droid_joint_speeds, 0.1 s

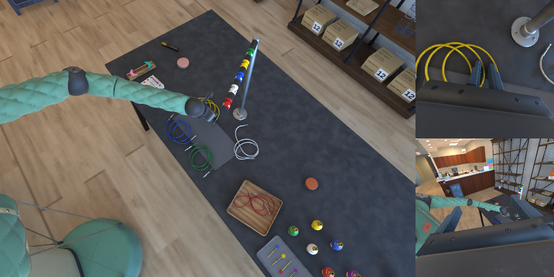R joints 10 60 38 138 -52 60 -18, 449 -343 727, 38 92 -7, 92 -38 10, 110. L joints 55 31 -74 72 -148 57 61, 990 212 16, 57 8 -82, 14 -99 0, 17. Torso joints 806. Camera 613 -362 1118, 23 38 -90, 86 -51 0

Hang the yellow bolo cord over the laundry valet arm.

[0.00, 0.00, 0.00, 0.00, 0.00, 0.00, 0.00, 0.00, 0.00, -0.01, 0.00, -0.01, 0.01, 0.01, -0.01, 0.88, 0.000]
